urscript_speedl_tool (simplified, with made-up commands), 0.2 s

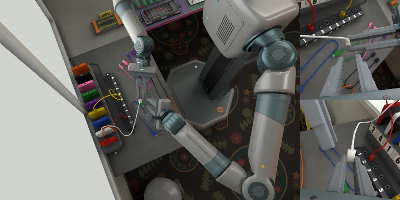R -47 1084 339, -8 63 -78, -99 0 10, 16. L -1 1056 306, -37 76 54, 8 -55 83, 25. Base. Camera 1226, 0 96 29, 100 0 0

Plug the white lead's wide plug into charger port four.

right: speedl(in_tool([0.000, 0.000, 0.000, 0.00, 0.00, 0.00]), a=5)
right: rq_move(255)
left: speedl(in_tool([0.062, -0.003, 0.038, -0.02, -0.01, -0.08]), a=5)
left: rq_move(206)
set_base([0.000, 0.000, 0.00])
